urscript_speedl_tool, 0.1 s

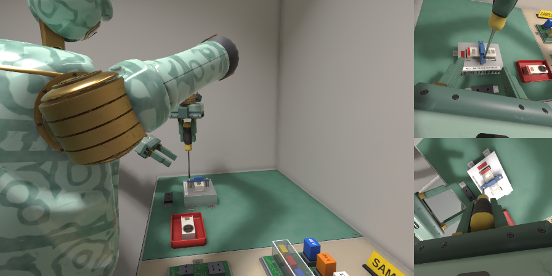R -71 165 849, 1 100 6, 98 1 -21, 29. L -139 246 862, 82 56 -10, -12 0 -99, 70. Base. Camera 388, -1 19 98, 100 3 0

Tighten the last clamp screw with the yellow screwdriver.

speedl(in_tool([0.001, -0.006, -0.003, 0.19, 0.01, -2.19]), a=5) # right
rq_move(254) # right
speedl(in_tool([0.000, 0.000, 0.000, 0.00, 0.00, 0.00]), a=5) # left
rq_move(93) # left
set_base([0.000, 0.000, 0.00])
